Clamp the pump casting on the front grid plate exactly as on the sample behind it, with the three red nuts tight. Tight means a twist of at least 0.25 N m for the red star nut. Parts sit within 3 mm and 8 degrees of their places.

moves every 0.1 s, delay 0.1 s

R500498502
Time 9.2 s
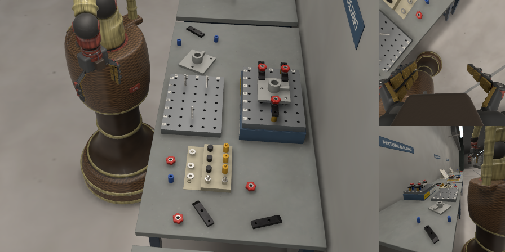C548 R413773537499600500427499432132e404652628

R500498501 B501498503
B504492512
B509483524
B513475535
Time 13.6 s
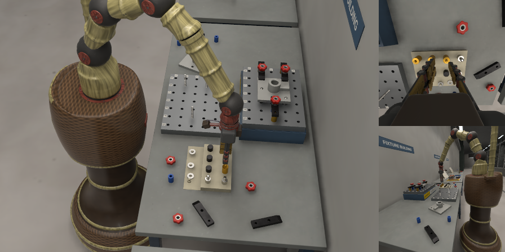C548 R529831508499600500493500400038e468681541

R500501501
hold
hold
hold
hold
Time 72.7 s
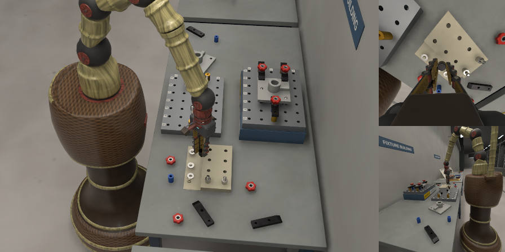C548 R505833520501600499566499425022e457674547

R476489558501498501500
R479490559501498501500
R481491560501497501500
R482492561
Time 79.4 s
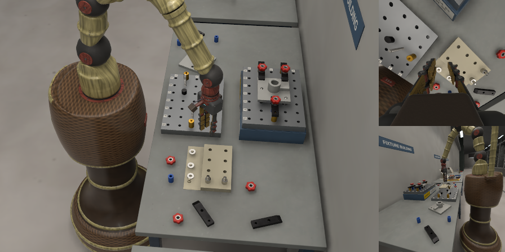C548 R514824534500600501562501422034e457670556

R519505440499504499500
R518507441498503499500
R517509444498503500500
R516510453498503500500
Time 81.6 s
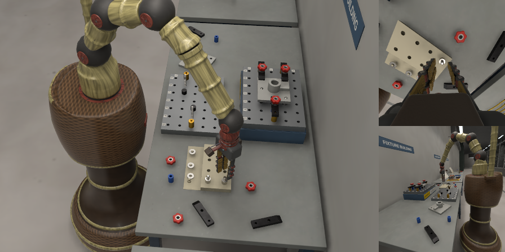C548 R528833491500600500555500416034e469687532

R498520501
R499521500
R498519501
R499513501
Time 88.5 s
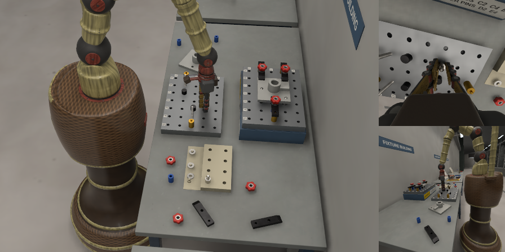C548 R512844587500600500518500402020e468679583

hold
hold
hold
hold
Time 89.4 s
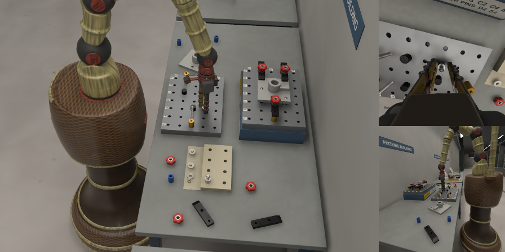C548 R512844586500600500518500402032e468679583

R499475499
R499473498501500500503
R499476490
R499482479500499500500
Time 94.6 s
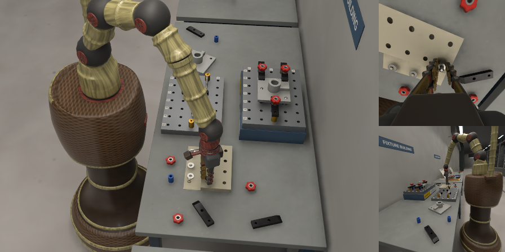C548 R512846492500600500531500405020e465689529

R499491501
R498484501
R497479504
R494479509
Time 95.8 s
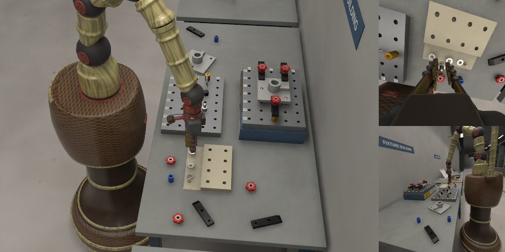C548 R496833525500600499519499402020e452671550

R483497560501506500500
R485497560502506500500
R487498561502507501500
R490499561502507501500
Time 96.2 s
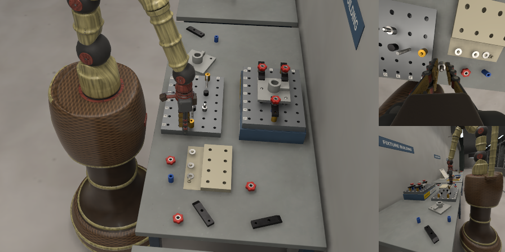C548 R489832550501600498511498401020e447667564

R493500562502506500500
R495501561502506500500
R498503560502506500500
R500505558502505500500
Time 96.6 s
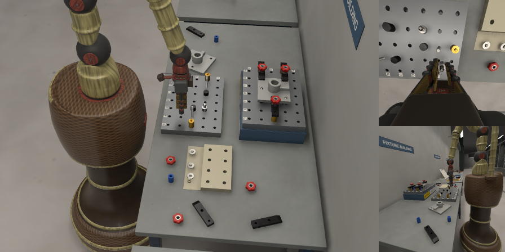C548 R486832577500600498501498400020e446666577

R502506549502505500500
R503507538502504500500
R503507524
R502506512501501500500
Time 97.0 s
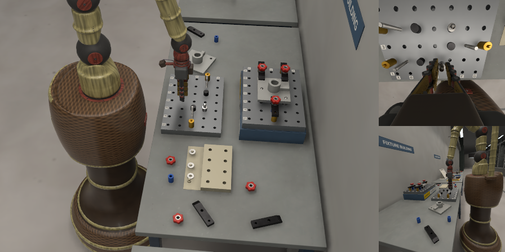C548 R487835598500600499494499400020e449669589

R501504504501501500500
R500501501
hold
hold
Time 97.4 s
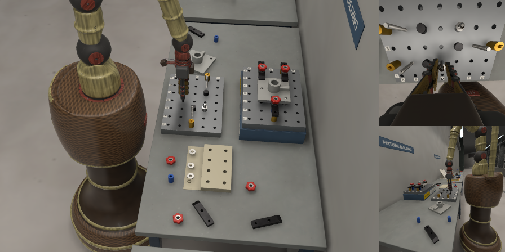C548 R488838602500600500492500400020e452670591

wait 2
R499499498
hold
R499499498
hold
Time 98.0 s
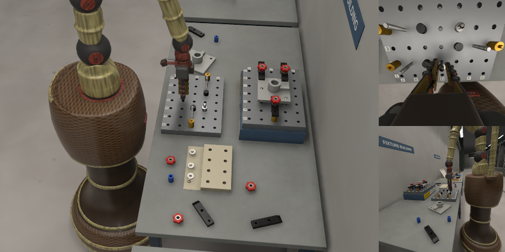C548 R488838601500600500492500400020e452671591

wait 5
R499501499
R499505499
R499507500
R499508500
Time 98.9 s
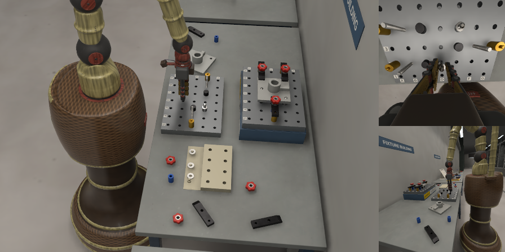C548 R488839601500600500492500400020e453672591

R499508499
R499507499
R499503499
hold
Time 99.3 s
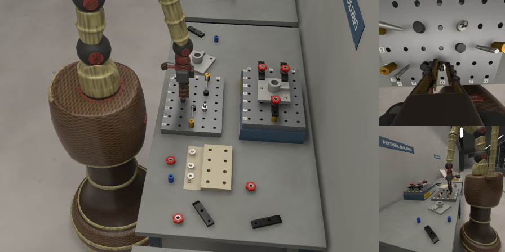C548 R488843602500600500492500400020e457674592

hold
R499500499500500500512
hold
hold
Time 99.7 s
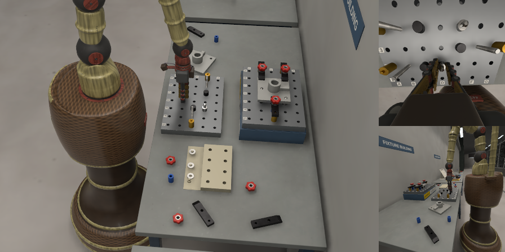C548 R488843601500600500492500400020e457675592

hold
hold
hold
hold
R499498499
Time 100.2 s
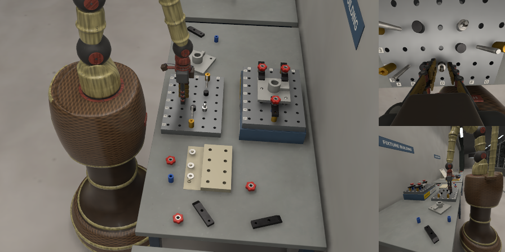C548 R488844601500600500492500400032e457675593

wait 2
R499491499
R499483499
R499476499
R498474498500500500503
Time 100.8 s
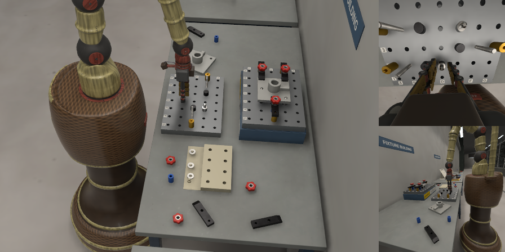C548 R488840601500600500492500400032e454672592

R498478491
R497484480
R497489464
R495492450
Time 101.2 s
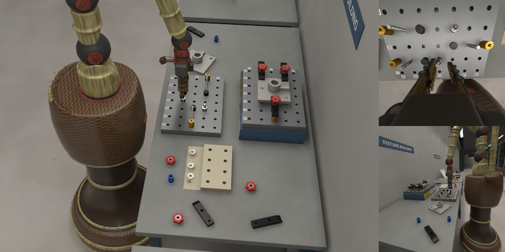C548 R487832597500600500492500400035e446666587

R493495441
R492497438
R493499438499500500500
R493500439
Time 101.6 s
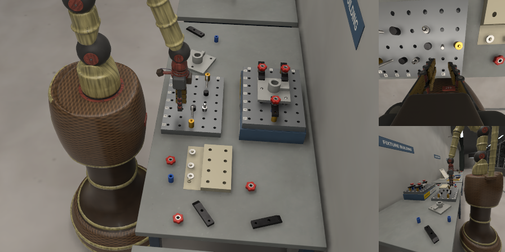C548 R485830574500600501492501400035e443664575

R493501438
R493502438
R493503437
R492504438
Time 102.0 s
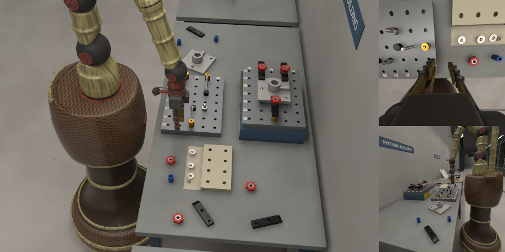C548 R482830548500600502493502400035e443665562

R493505438498500500500
R493506438
R493508440
R494509443
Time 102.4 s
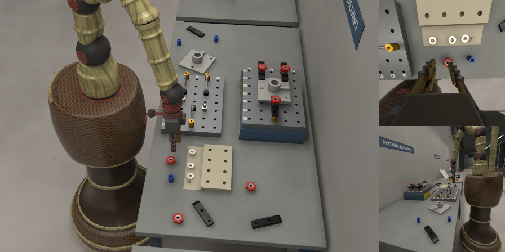C548 R479833521501600502493502400035e443669547

R495511451
R496511462
R497510477
R498507489
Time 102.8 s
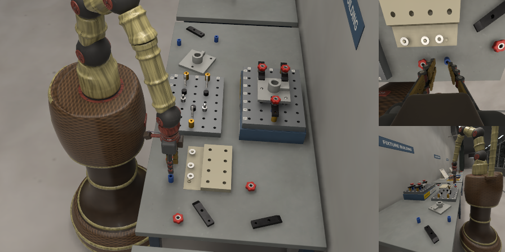C548 R477838500500600501492501400035e444675534

R499504497
R499501499
hold
hold
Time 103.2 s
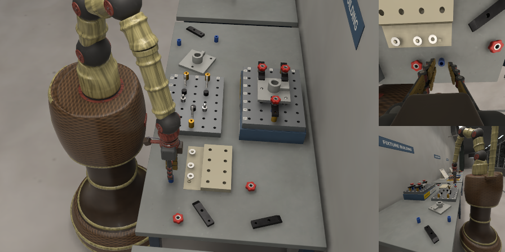C548 R477840497500600500493500400035e445677531

hold
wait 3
R499499503
hold
hold
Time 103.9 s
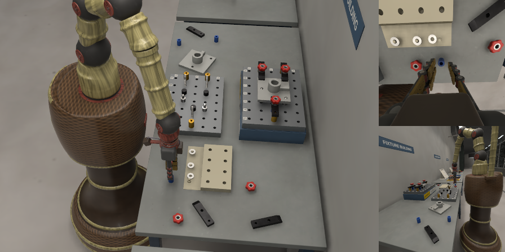C548 R477840497500600500493500400035e445677531

hold
R499503501
R498508502
R498514503
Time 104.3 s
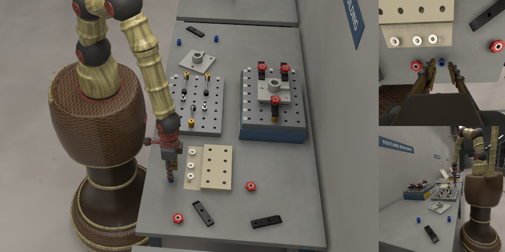C548 R476842497500600500493500400035e446678531

R498517502
R499514501
R499508501
R499503501
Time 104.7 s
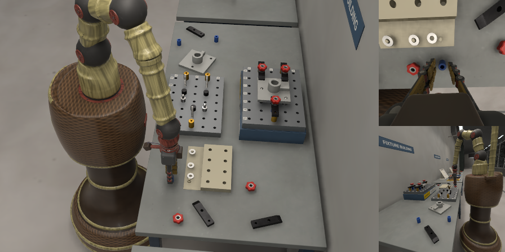C548 R476849497500600500493500400035e449682528

hold
hold
R499498501500500500476
hold
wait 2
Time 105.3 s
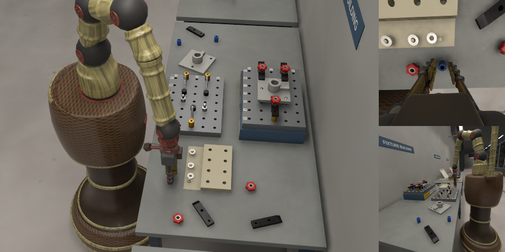C548 R476849497500600500493500400035e449683527

hold
hold
hold
hold
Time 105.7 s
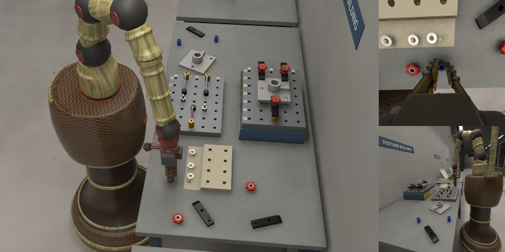C548 R476849497500600500493500400020e449683527

hold
hold
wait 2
R499492501
R500485503
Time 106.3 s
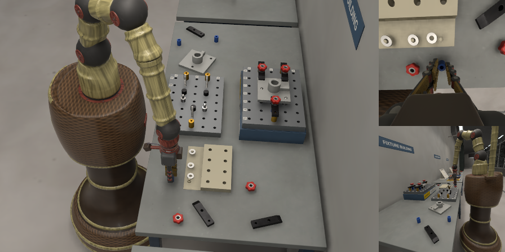C548 R476849497500600500493500400020e449683527

R503479512
R506477525
R509475540
R512474550
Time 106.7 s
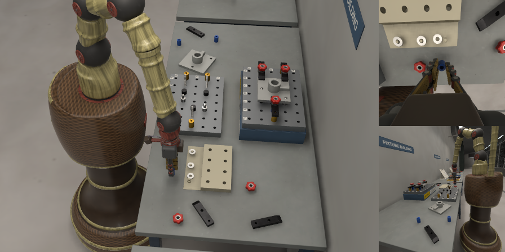C548 R478842503500600500492500400020e447677534

R514475556
R514476558
R514478558
R514480558
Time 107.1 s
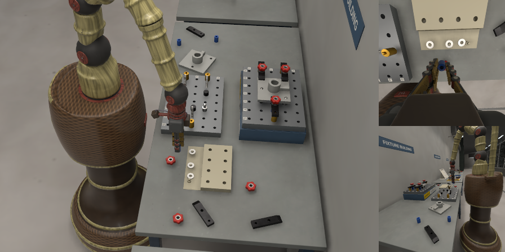C548 R484832525500600498493498400020e445668551

R515481559
R516482559
R515484559
R514487557
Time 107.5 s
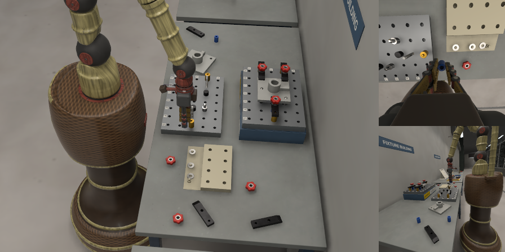C548 R491824550500600498493498400020e442663566

R513492550
R511497540
R506502525
R502505512
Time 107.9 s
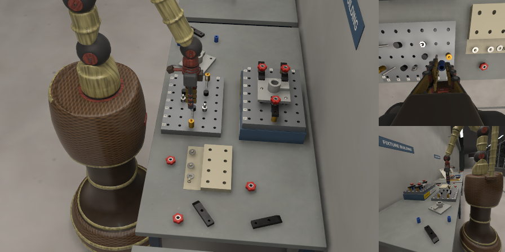C548 R497821572500600499493499400020e442662575

R500504504
R500501501
hold
hold
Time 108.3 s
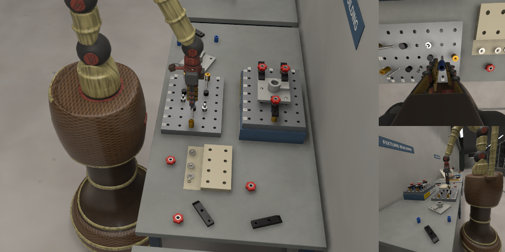C548 R498823576500600500492500400020e444663576

Re510499501
hold
hold
R499499499
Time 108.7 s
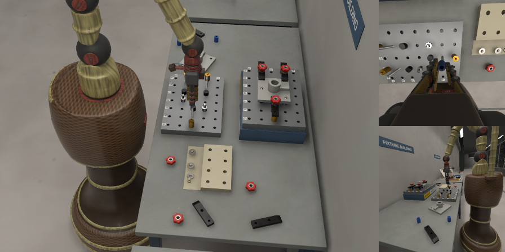C548 R498823576500600500493500400020e445662577

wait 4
R499499498
R499499497
hold
hold
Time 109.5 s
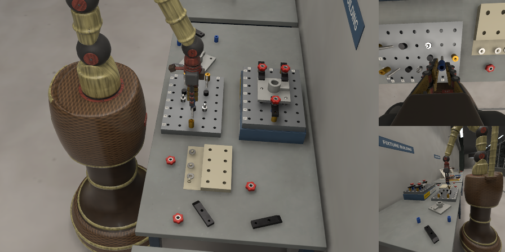C548 R498823575500600500493500400020e445663576

hold
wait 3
R499503499
R499507499
R499511499
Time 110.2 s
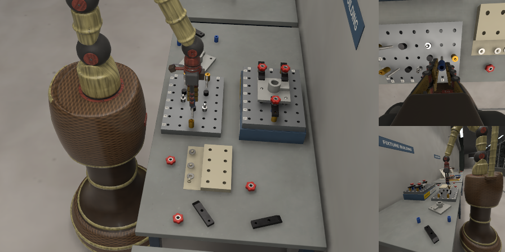C548 R498823575500600500493500400020e446663576

R499513499
R498519499
R499522499
R499523499
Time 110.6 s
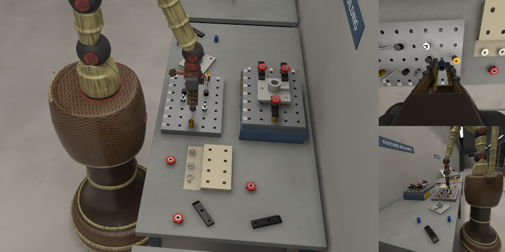C548 R498830575500600500493500400020e451667576

R499523499
R499519499
R499513499
R499506499
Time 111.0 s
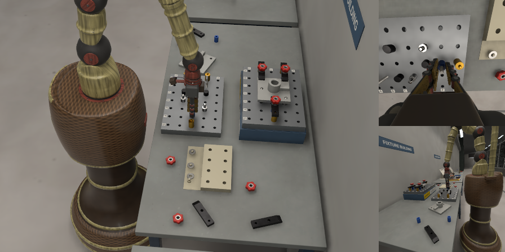C548 R498840575500600500493500400020e460673576

hold
hold
R499500499500500500512
hold
